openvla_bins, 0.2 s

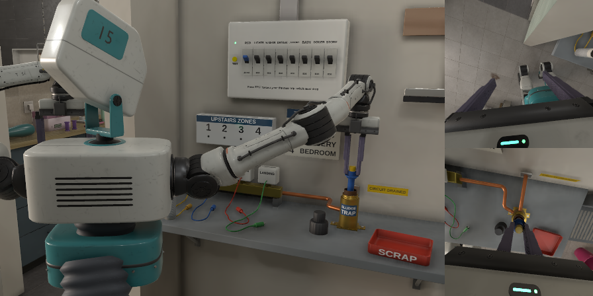R 399 67 1249, -2 98 21, 93 9 -36, 24. L -478 16 1251, -1 98 20, 100 -1 8, 128. Base. Camera 501, 1 -98 -20

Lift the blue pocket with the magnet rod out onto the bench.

128 102 119 128 128 128 0 128 128 128 128 128 128 255 128 128 128
